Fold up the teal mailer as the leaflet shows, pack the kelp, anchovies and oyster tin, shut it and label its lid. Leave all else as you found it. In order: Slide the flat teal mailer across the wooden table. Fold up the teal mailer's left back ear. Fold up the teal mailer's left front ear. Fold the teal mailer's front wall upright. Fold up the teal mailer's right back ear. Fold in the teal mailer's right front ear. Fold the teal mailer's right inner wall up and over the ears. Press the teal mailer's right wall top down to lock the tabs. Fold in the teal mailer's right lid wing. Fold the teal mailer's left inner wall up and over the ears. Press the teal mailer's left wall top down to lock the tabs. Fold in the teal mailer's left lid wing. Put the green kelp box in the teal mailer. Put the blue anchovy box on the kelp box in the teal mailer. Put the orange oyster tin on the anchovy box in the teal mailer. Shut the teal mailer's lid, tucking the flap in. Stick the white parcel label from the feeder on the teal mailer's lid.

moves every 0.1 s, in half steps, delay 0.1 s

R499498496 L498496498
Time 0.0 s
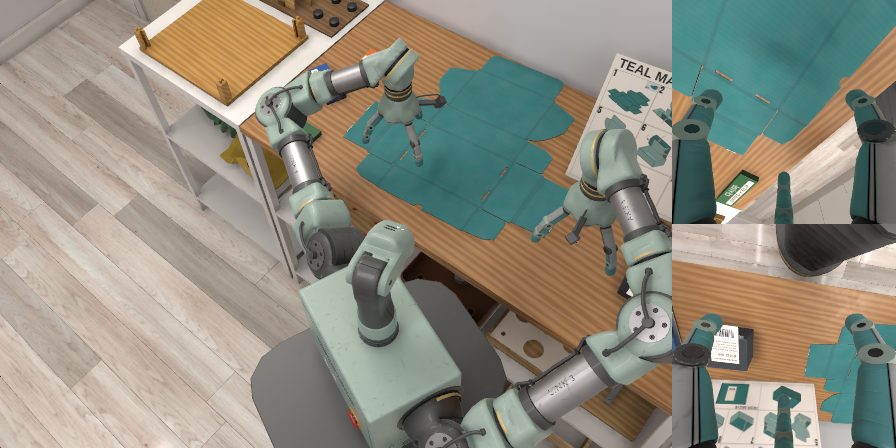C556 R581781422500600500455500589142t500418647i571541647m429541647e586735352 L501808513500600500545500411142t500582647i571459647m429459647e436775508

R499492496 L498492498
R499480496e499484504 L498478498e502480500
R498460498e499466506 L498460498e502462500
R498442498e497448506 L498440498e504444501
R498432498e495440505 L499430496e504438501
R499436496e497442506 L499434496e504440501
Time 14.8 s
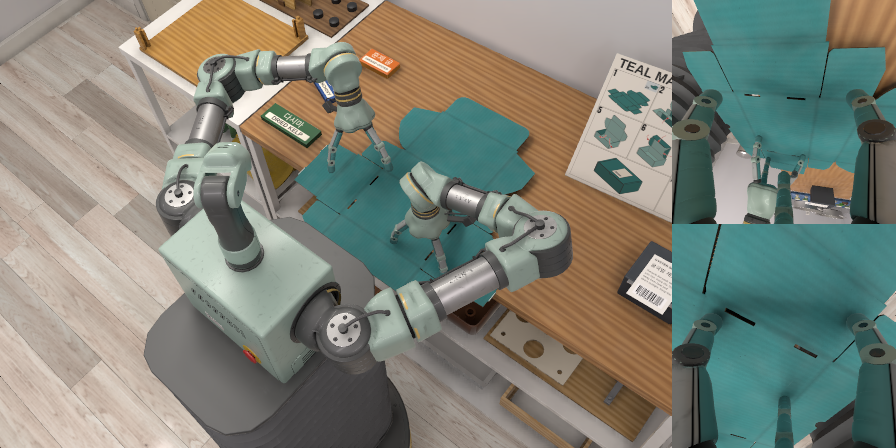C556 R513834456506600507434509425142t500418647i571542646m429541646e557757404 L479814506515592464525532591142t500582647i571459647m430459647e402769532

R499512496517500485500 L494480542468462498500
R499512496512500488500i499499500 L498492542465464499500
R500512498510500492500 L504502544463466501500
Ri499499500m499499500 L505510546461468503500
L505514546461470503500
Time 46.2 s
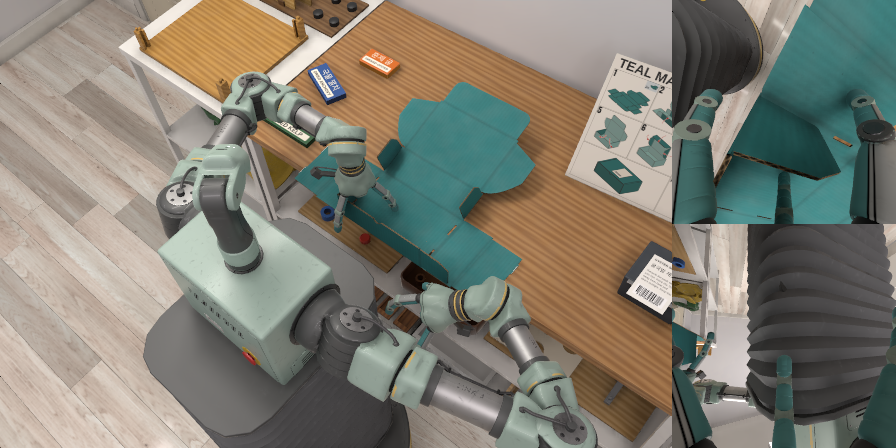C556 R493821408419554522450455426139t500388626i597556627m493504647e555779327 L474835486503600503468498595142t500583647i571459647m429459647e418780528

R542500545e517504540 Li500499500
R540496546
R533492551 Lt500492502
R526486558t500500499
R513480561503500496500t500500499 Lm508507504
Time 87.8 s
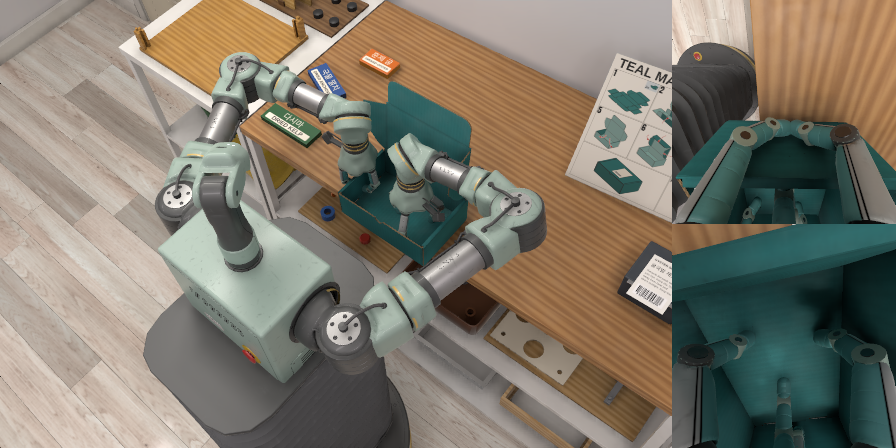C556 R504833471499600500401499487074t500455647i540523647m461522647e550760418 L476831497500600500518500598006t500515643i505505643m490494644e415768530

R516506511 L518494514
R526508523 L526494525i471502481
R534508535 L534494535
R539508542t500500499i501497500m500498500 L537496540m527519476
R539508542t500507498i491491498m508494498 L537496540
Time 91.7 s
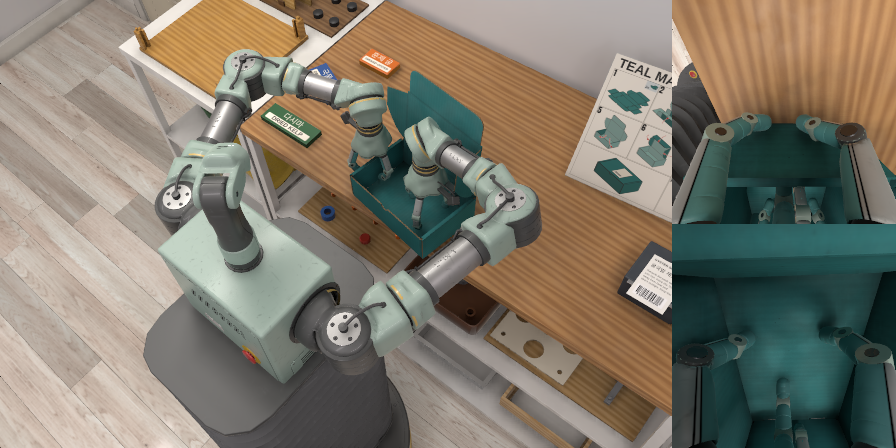C556 R513833481499600500401499487079t500455647i546526647m461521647e548760421 L484829508500600500535500594034t500525647i522487646m478487647e417765529

Ri484490499 L505392497
Ri483489499m505498500 L514410489
Ri483489498m504499500 L524438480
Rt500499500m502500500 L527470477
Ri489493499m501501500 L522494480
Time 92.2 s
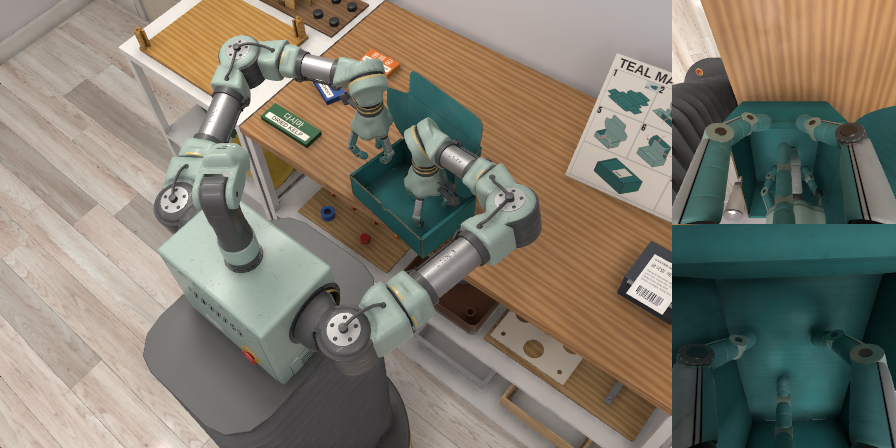C556 R513833481500600500401500487067t500456646i536520646m465520646e548760421 L486812507500600500535500593034t500525647i522487646m478487647e419754528

Ri494496500m500501501 L514510489
Rt500497501i497498501m499501502 L507518493
Rt500496501i500500501m498501502 L502522498
Ri503502502m497501502 L500522498
Rt500495501i505504502m496502502 L500522498
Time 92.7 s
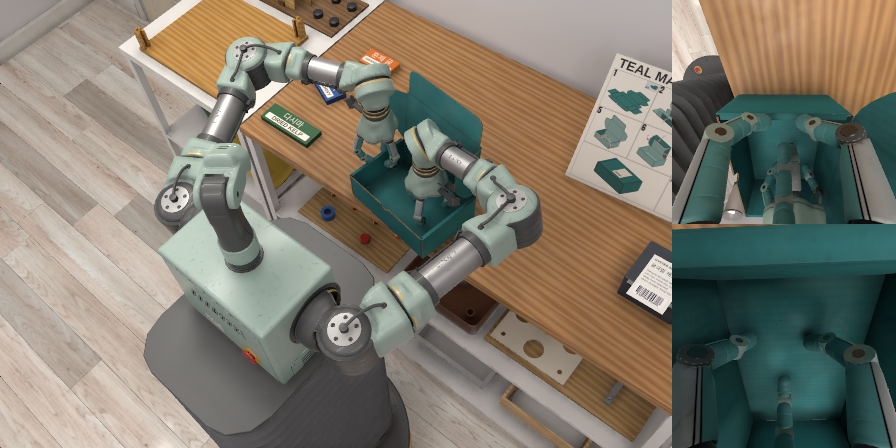C556 R513834481500600501401500487062t500457646i530516645m465521646e548760421 L488814505500600500535500594034t500524647i522487646m478487647e422755527

Ri507505502m495502502 L500526498t500501500
Rt500494501i509506502m494503502 L500528500
Ri511508502m493503502 Li500501502
Rt500493501i513509503m492503502 Lt500499500i499501501m504502499
Ri514510503m491504502 Lt500494498i493504498m510506496
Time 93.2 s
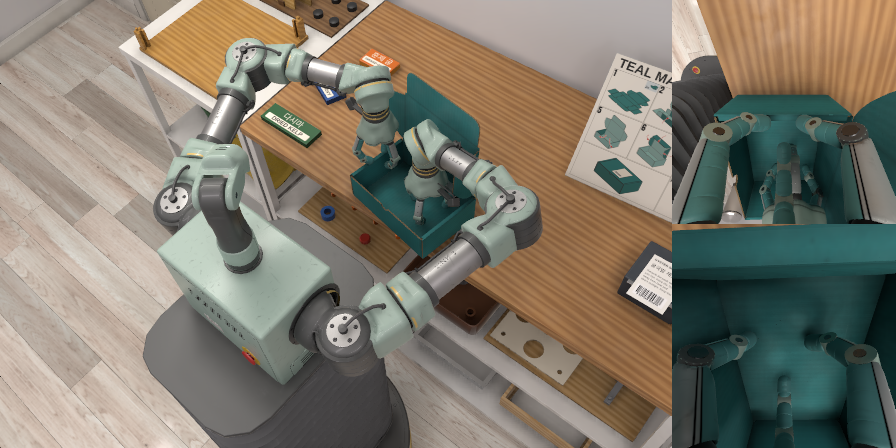C556 R513834480500600501401500487064t500457646i531517645m465521646e548761421 L489814505501600501535499594034t500524646i522487645m478487647e422755527

Rt500493501i514510502 Lt500489496i487508495m515509493
Rt500493501i515511502m490505502 Lt500488496i487508495m513508493
Ri515511502m489505502 L497520495t500492498i493505497m506503497
R503520496t500492501i514510502m488505502 L495510493t500509505i510494505m487492506
R503514496i513509502m487505502 L495498493t500514507
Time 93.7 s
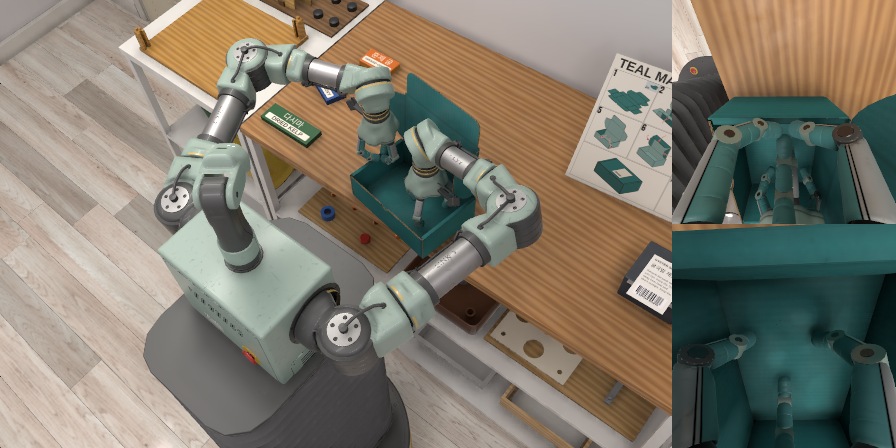C556 R513833480500600501401500488071t500455647i538522646m464522646e548760421 L489815506501600502535498594006t500514641i510494641m493496640e422756527

R502514498498498500500i512508502 Lt500516507
Lt500515506i509496504
L500504502t500514505i508497503
Rt500496499i506504501 Lt500513504i508497503
Ri504502501 Li508497503
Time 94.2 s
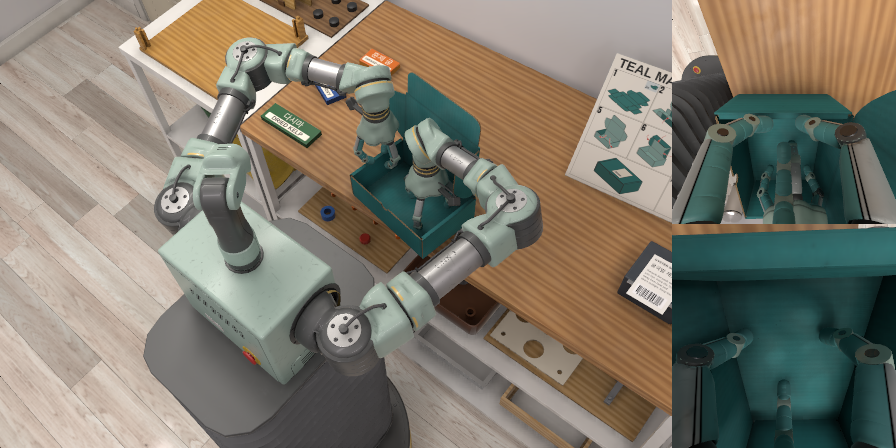C556 R514833480500600500401500487084t500452648i545527647m457525647e548760421 L489814505501600501535499594032t500525647i520488646m479488647e422755527

Rt500498499i502501501m496501500
R500498500500500500500i500500501m497501500 L500500500500500500500i506498502
Rt500500499i499499501m499500500 Lt500506502
Ri498499501 Lt500504501
Ri497498501m501499501 Lt500502501i504499501
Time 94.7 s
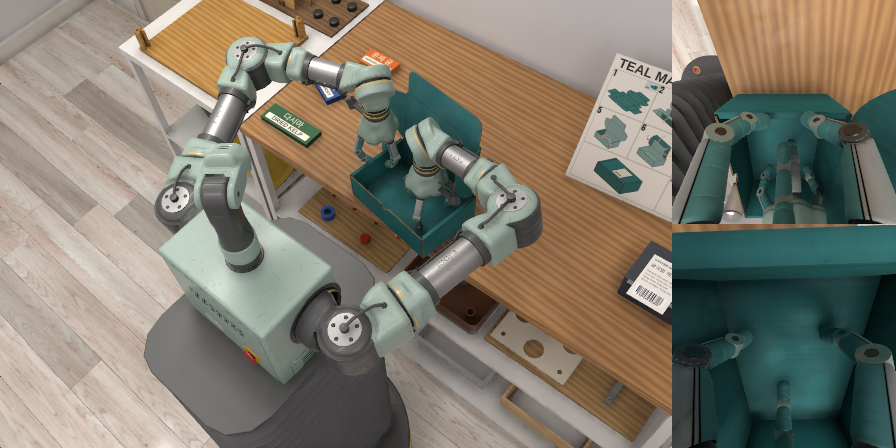C556 R513833480499600500401499487085t500452646i546526647m455525647e548760421 L489814505501600501535499594039t500531649i524486647m479487647e422755527

Rt500500501i495498500m502499500 Lt500500501
R502504498i494498500m503499500 L496504497t500499500i502500500
R506512499503498496500t500501500i494497500m504498500 L496512497498500502500t500497499i501500500
R510516502503496496500i494497500m504499500 L494516499498496502500t500496499i499500500
R513516507503492496500i493496500 L496516499497492504500t500495498
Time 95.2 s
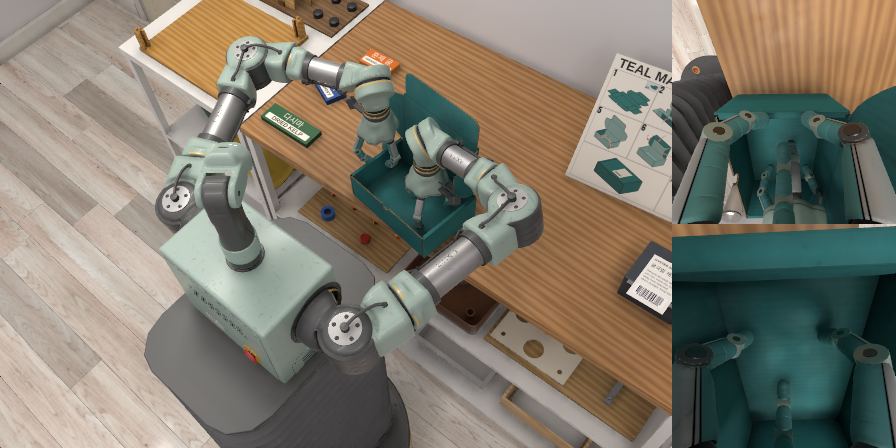C556 R514833480499600500401499487082t500453647i544526647m457524647e548760421 L489814505501600501535499594040t500531649i525487647m479487647e422754527

R516516513502488498500i492495500m505498500 L496516501497488504500t500495498i499500500
R521516518500484498500t500501500m505498499 L500514502498484502500t500495498i499499500
R522514523500482498500i491493500m506497499 L501514504498484502500t500496499i500499501
R520514522500482498500i492494500 L502512502498482500500
R517514519502484498500t500499500i493494500 L500512502498484500500
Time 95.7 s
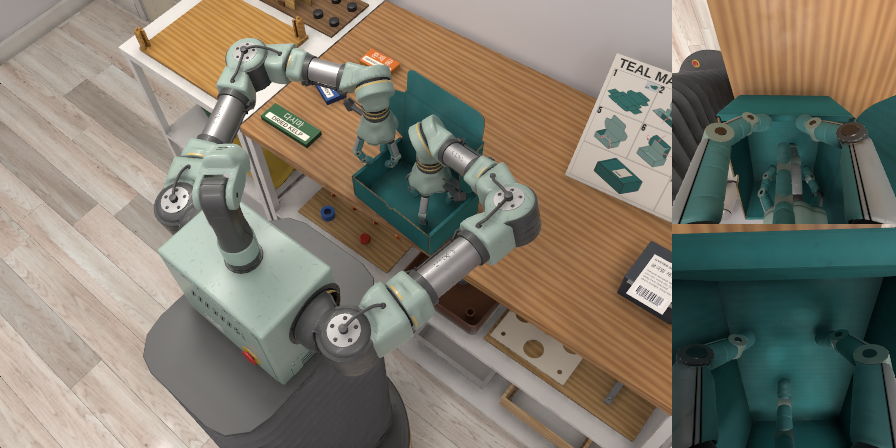C556 R516833483500600500402500479075t500455647i540524646m461523646e548760422 L489814505500600501527499596032t500524646i521488646m479487647e422755527

R513514515502486498500 L500510502498488500500t500500501i502498502
R510516510m501499501 Lt500501501
R507520507i497497501m500499501 Li503497503
R503524505i499498501m499500501 Lt500503501i504497503
Ri500499502
